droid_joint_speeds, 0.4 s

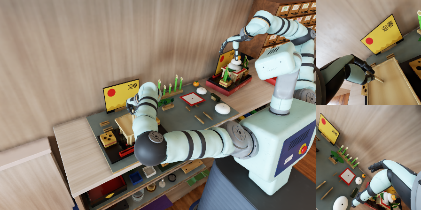R joints 149 66 -81 108 -113 113 -142, 431 -88 1209, 0 0 -100, 100 0 0, 81, tips 13 -10 103, 18 89 104, 3 90 105. L joints 130 110 -113 124 -133 75 -131, 499 404 984, 8 -1 -100, -92 -39 -7, 0, tips 13 -35 104, 20 -46 105, 5 -44 104. Torso joints 162. Base. Camera -137 696 1584, 65 -44 -62, -53 -85 5

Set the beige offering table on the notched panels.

[0.00, 0.00, 0.00, 0.00, 0.00, 0.00, 0.00, 0.00, 0.000, 0.000, 0.000, 0.000, 0.000, 0.000, 0.000, 0.000, 0.000, -0.02, -0.01, -0.01, 0.01, -0.02, -0.02, 0.04, 0.99, 0.000, 0.000, 0.000, 0.000, 0.000, 0.000, 0.000, 0.000, 0.000, 0.000, 0.000, 0.000, 0.000]
